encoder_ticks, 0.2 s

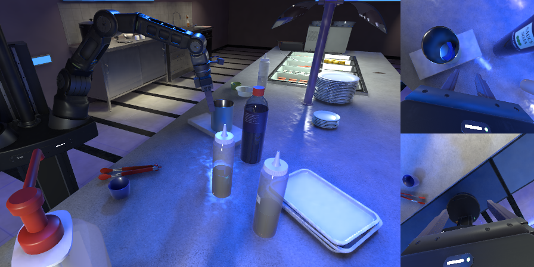R joints -64 -6 -40 114 -22 80 30, 379 -161 277, 0 0 -100, 0 -100 0, 110. L joints 11 25 -34 73 -6 60 15, 488 608 186, 11 20 -97, 81 -59 -3, 46. Torso joints 595. Camera 1169 -56 577, -66 58 -49, 66 75 0
1320,1982,1591,3341,1795,2957,2388,110,2176,2336,1656,2879,1977,2728,2218,46,595

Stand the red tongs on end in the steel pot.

1321,1981,1591,3343,1794,2955,2388,110,2112,2330,1633,2925,1989,2769,2263,46,596
